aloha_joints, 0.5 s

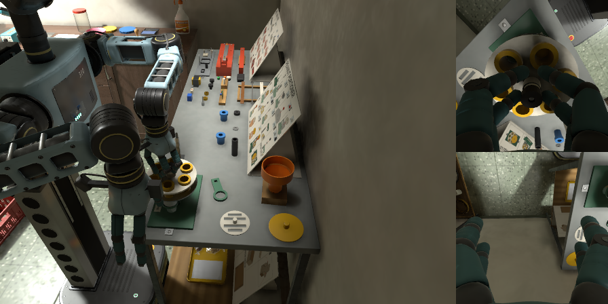R joints -15 106 30 106 -71 99 114, 404 -401 1147, 0 0 -100, 0 100 0, 112, tips 19 -66 131, 19 66 131, -19 66 131, -19 -66 131. L joints 96 -4 -91 86 -84 89 -128, 369 -118 1031, 0 0 -100, -78 62 0, 9, tips 19 14 129, 19 -11 128, -19 -21 131, -19 20 130. Torso joints 740. Base. Camera 588 -749 1631, -5 77 -64, 100 6 0
[1.670, -0.071, -1.586, 1.509, -1.472, 1.552, -2.238, 0.08, 0.019, 0.014, 0.129, 0.019, -0.011, 0.128, -0.019, -0.021, 0.131, -0.019, 0.020, 0.130, -0.258, 1.857, 0.529, 1.848, -1.231, 1.734, 1.991, 1.00, 0.019, -0.066, 0.131, 0.019, 0.066, 0.131, -0.019, 0.066, 0.131, -0.019, -0.066, 0.131, 0.740, 0.000, 0.000, 0.000]

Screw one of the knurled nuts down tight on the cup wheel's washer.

[1.664, -0.057, -1.581, 1.525, -1.476, 1.558, -2.424, 0.00, 0.019, -0.004, 0.120, 0.019, 0.013, 0.114, -0.019, 0.015, 0.112, -0.019, -0.014, 0.112, -0.262, 1.863, 0.530, 1.846, -1.228, 1.730, 1.991, 1.00, 0.019, -0.066, 0.131, 0.019, 0.066, 0.131, -0.019, 0.066, 0.131, -0.019, -0.066, 0.131, 0.740, 0.000, 0.000, 0.000]
